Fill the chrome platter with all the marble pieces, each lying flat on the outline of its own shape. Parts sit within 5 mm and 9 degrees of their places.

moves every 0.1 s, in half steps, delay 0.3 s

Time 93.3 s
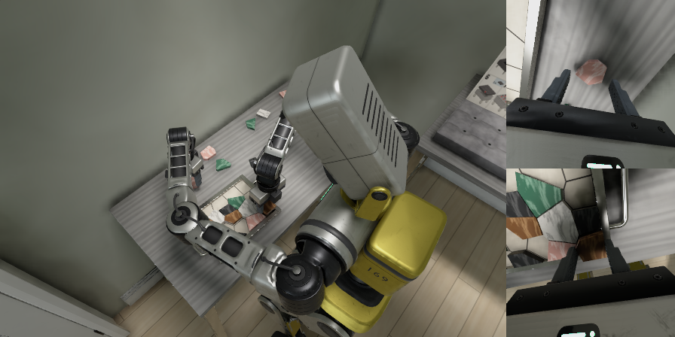C554 R511730375500600500573500568047e543657438 L445732403499600500418500557066e461673333

R500502500
R501508502
R498516501
R496520501
R497516499
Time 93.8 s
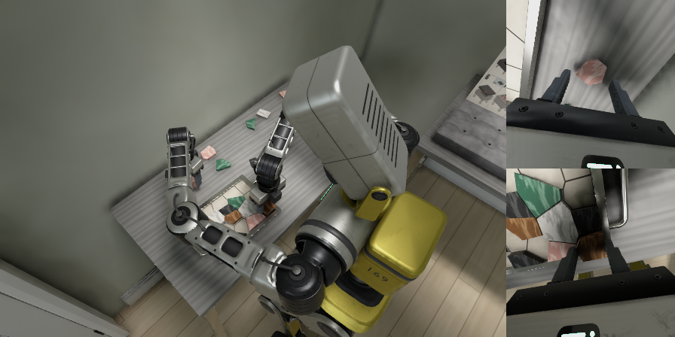C554 R511730376500600500574500568047e543657438 L445732403500600500418500557066e461673333

R500508500
hold
hold
R500500500
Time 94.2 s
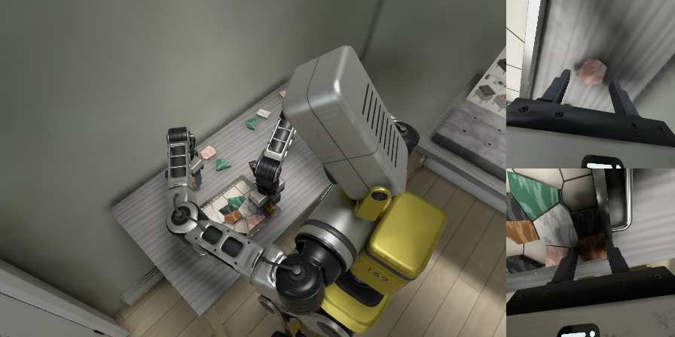C554 R510734376500600500574500568047e543660437 L445732403500600500418500557066e461673333

hold
R500500500500500500510 L500504500
R500500500500500500507 L500516500
L500530500499502498500
L500530500
L501520502
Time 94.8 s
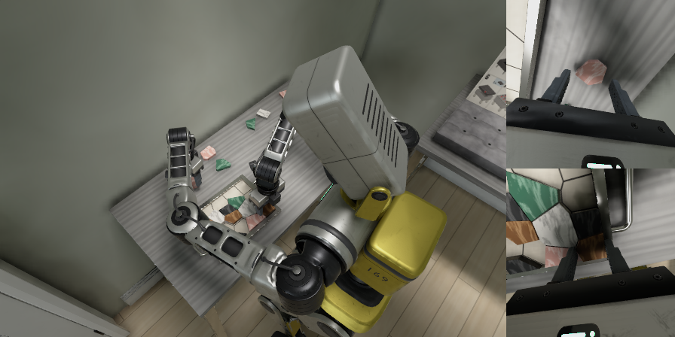C554 R510734376500600500574500568057e543660437 L445732403500600500418500557066e461673333

L500510500
L500504500500500500460
L500502500500500500460
L501500502500500500460
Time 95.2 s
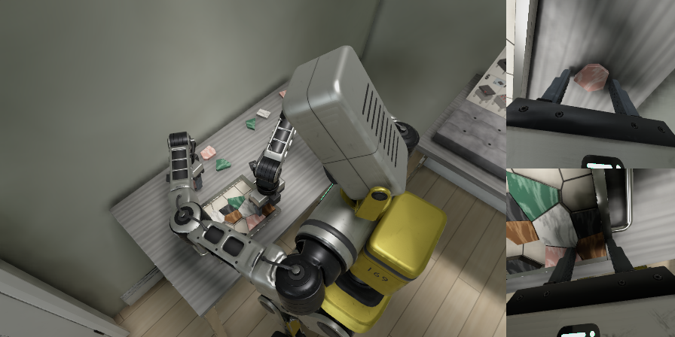C554 R510734376500600500574500568054e543660437 L445737403500600500418501557066e463675334

L500500500500500500490
R500496500 L500496500500500500490
R500478500e501480502 L500476500501500502490
R502462506500504500514 L503456497501504502500
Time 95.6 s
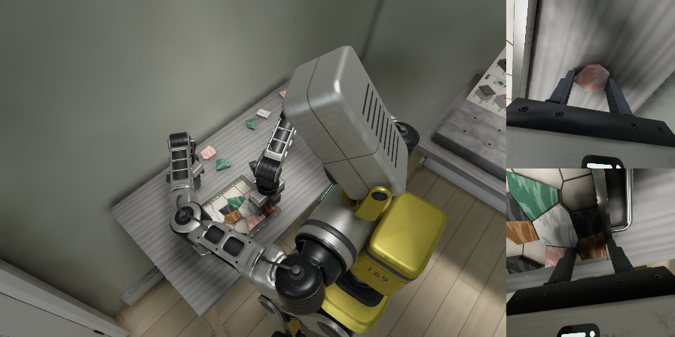C554 R510734376500600500574500568054e543660437 L445738403500600500418501557052e463675334

R512472538500518500500 L516450478500522500500
R525492576500536500500 L532458456499544498500
R534502605500546500500 L549470431499558498500
R538504618500550500500 L561484417499562498500
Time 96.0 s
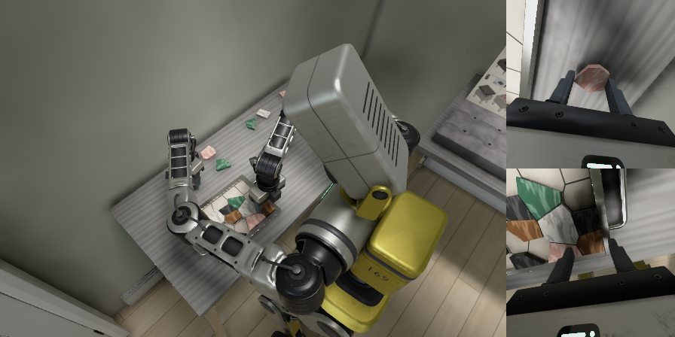C554 R511729377500600500575500566068e543656438 L446732403500600500420500560052e462673333

R540504624502550499500 L567496409499564498500
R541504625502550499500e619488535 L569500408499564498500e484504452
R541502625500550500500 L569500408497564499500e483502423
R541502625499550498500 L566502407499564498500e488500424
